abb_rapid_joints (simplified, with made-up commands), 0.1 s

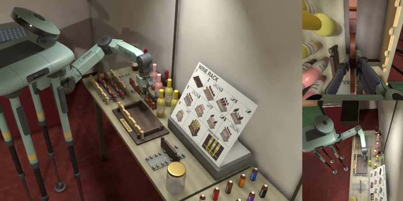R joints 2 113 81 97 66 95 9, 511 -402 128, 0 0 -100, -93 36 0, 12. Torso joints 608. Base. Camera -630 -1403 1238, 61 51 -60, 65 -76 1
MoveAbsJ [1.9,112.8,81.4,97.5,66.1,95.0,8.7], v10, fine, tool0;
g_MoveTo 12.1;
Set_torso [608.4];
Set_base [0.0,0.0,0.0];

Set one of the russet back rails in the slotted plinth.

MoveAbsJ [10.6,112.2,84.9,92.5,67.5,93.8,6.1], v400, fine, tool0;
g_MoveTo 0.0;
